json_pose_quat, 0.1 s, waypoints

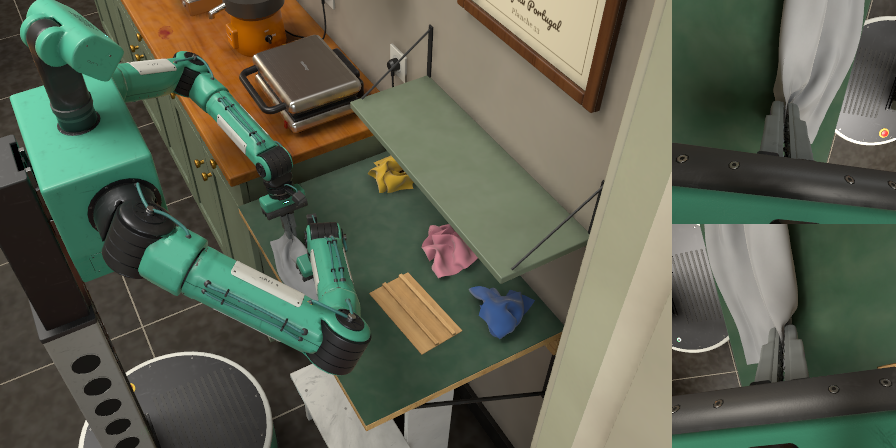R 457 -127 50, 0 26 -97, 100 0 0, 3. L 459 47 53, 0 -27 -96, -100 0 0, 3. Base. Camera 25 -1251 1504, 28 63 -72, 89 -45 -5
{"right": {"position": [0.457, -0.127, 0.050], "rotation": [0.094, -0.701, -0.701, -0.092], "gripper": 0.003}, "left": {"position": [0.459, 0.047, 0.053], "rotation": [0.095, 0.702, -0.699, 0.096], "gripper": 0.003}, "base": [0.000, 0.000, 0.000]}

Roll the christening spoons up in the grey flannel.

{"right": {"position": [0.469, -0.136, 0.079], "rotation": [0.093, -0.701, -0.701, -0.088], "gripper": 0.000}, "left": {"position": [0.471, 0.038, 0.081], "rotation": [0.095, 0.702, -0.699, 0.095], "gripper": 0.002}}
